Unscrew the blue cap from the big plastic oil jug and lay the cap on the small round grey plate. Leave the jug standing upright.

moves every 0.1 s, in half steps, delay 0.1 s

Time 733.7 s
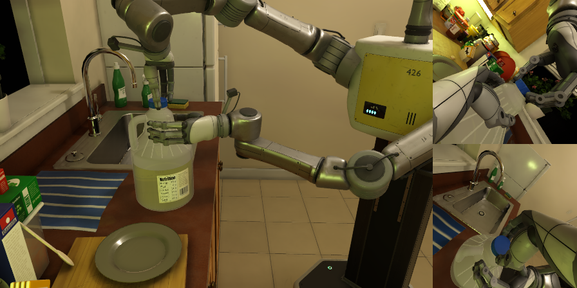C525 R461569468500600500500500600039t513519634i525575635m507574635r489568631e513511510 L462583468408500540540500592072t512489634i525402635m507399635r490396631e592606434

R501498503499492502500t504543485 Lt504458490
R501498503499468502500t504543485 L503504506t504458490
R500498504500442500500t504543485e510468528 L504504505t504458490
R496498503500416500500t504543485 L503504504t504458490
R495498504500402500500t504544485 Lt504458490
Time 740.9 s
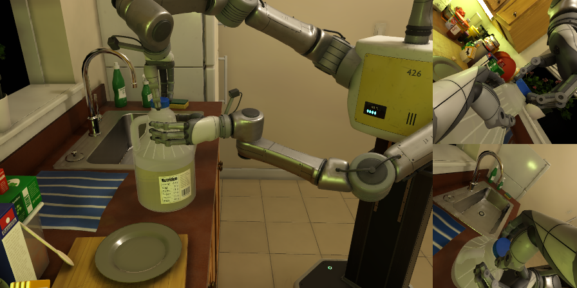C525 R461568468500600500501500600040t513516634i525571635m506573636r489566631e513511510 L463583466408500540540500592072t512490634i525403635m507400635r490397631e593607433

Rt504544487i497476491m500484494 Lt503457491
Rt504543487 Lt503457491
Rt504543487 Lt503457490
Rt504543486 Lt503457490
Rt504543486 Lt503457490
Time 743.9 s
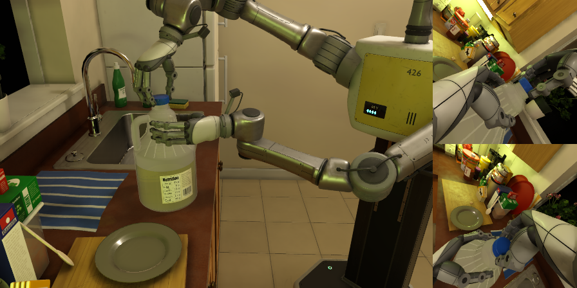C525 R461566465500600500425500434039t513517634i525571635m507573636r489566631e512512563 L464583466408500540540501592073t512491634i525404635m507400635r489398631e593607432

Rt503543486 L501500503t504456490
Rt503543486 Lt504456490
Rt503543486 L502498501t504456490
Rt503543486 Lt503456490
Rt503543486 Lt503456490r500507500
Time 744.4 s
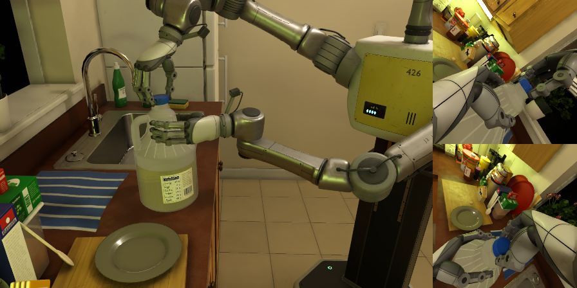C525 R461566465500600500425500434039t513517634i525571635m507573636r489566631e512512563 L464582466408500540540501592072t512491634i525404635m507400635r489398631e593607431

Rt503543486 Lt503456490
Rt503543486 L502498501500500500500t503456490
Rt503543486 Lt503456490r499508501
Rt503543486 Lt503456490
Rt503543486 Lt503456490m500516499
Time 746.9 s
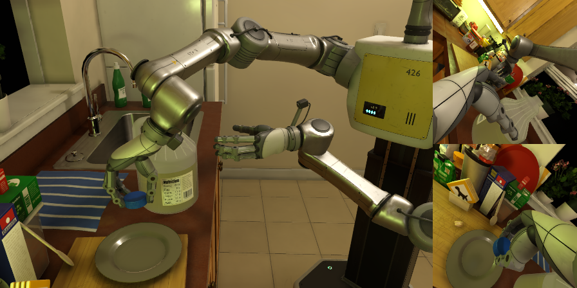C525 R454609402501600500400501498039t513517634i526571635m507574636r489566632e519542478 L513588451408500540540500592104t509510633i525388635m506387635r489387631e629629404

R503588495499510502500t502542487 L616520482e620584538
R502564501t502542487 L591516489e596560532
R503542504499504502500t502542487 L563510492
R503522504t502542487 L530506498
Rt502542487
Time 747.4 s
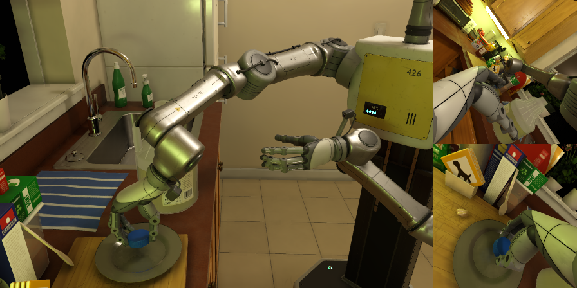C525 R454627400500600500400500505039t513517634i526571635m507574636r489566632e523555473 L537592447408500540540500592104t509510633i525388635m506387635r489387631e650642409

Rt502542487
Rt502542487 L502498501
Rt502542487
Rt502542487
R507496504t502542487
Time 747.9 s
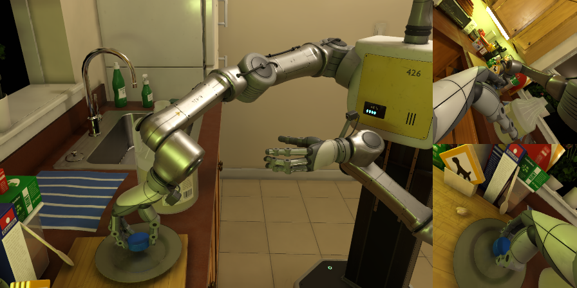C525 R453628400500600500400500505039t513517634i526571635m507574636r489566632e523555473 L537592447408500540540500592104t509510633i525388635m506387635r489387631e650642409

R509494505t502542487 L502500501
Rt502542487
Rt502542487r500499499
Rt502542487
Rt502542486i496475490r500494498
R505500503t502542486
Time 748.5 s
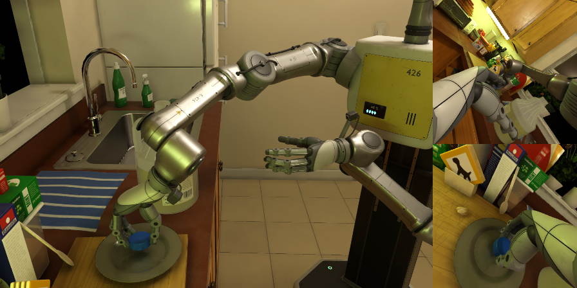C525 R454627401500600500400500505039t513517634i526571635m507574636r489565631e522554474 L537593447408500540540500592104t509510633i525388635m506387635r489387631e651642409

R505510503t502543486
R503518504t502543486r500498499
R503522504t501543486r500499500
R504520502t501543486
R505514503t501542486
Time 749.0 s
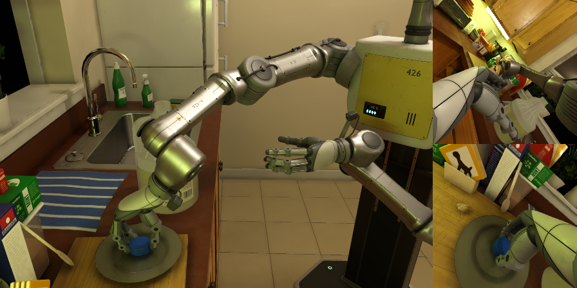C525 R454632400500600500400500505039t513517634i526571635m507574636r489564631e523558473 L537593447408500540540500592104t509510633i525388635m506387635r489387631e651642409

R504506505t501542486
R504504505t501543486r500500499
Rt501543486
Rt501543486r500498499
Rt501543486r500497499
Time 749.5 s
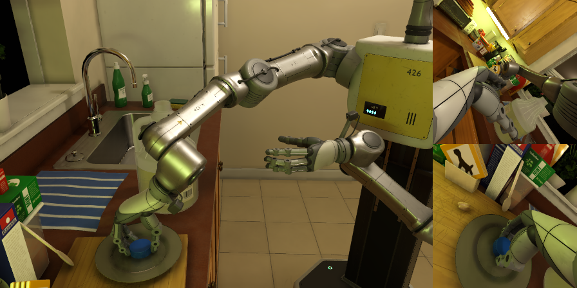C525 R454632400499600500400499505039t513517634i526571635m506573636r489564630e523558472 L537593447408500540540500592104t509510633i525388635m506387635r489387631e651642409

Rt500531493i496482494m500489497r500498500
R504502505t500509499i499495499m500497499r500501500
R504500505t500499500i500501500m500501500
R504498505r500502500
R504496505i500501500r500502500 L501498503
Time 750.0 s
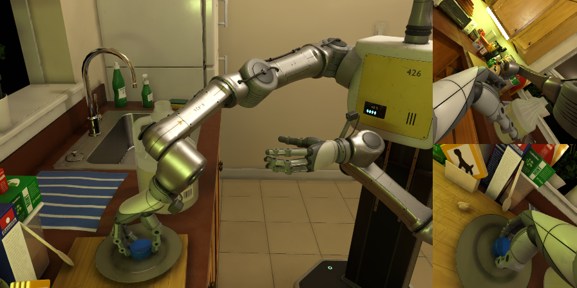C525 R454632400499600500400499505043t513514634i526572635m506574636r489565630e523558472 L537593447408500540540500592104t509510633i525388635m506387635r489387631e651642409

Rt500501500i500501500m500502500r500502500
R504492505t500498499i500503500m500504500r500504500
R504478505t500497500i499510500m501510500r500510501
R504458505t499497500i499513500m501511500r500517501
R508434506t499496501i499512500m500510500r500517501
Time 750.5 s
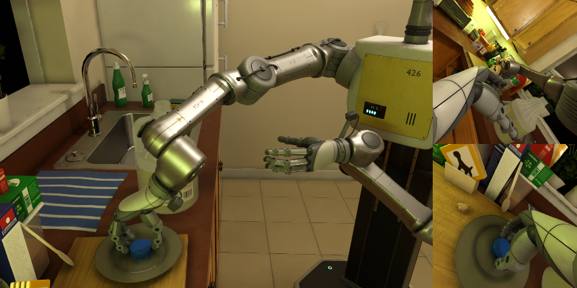C525 R454629400500600500400500505056t512511634i526582636m507584636r489577631e522554474 L537593447408500540540500592104t509510633i525388635m506387635r489387631e650642410

R511418510t499495500i499510500m500509500r500515500
R513408514t499493500i499510500m500509500r500513500
R518412516t499493500i500509500m500509500r500512500
R523418521t499496500r500507500
R524430524t500499500
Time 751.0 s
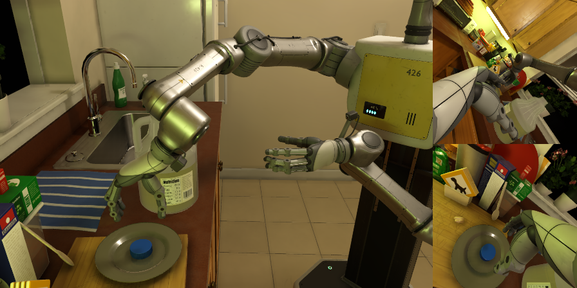C525 R457607404499600500400499505079t511502634i525598636m507598636r489598631e519535481 L537593447408500540540500592104t509510633i525388635m506387635r489387631e651642410

R522448523t500501500i500501500
R518466516
R511484510
hold
hold
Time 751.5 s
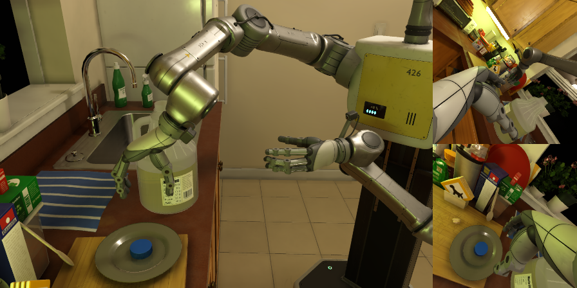C525 R460600407500600500400500505079t511503634i525598636m507598636r489599631e518527485 L537593447408500540540500592104t509510633i525388635m506387635r489387631e650642410

hold
hold
hold
R503498499
hold
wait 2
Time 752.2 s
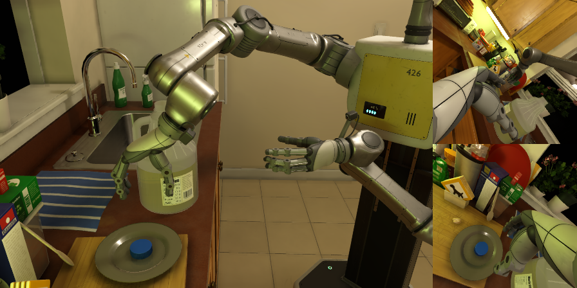C525 R461600407500600500400500505079t511503634i525598636m507598636r489599631e518527485 L537593447408500540540500592104t509510633i525388635m506387635r489387631e650642410

hold
hold
hold
hold
hold
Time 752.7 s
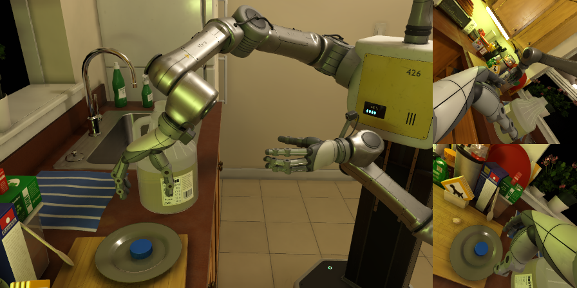C525 R460600407500600500400500505079t511503634i525598636m507598636r489599631e518527485 L537593447408500540540500592104t509510633i525388635m506387635r489387631e650642410

hold
hold
hold
hold
hold
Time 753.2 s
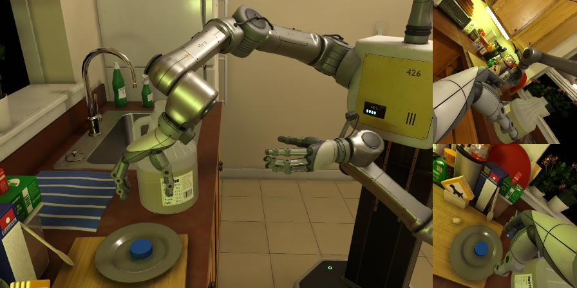C525 R460600407500600500400500505079t511503634i525598636m507598636r489599631e518527485 L537593447408500540540500592104t509510633i525388635m506387635r489387631e650642410

done
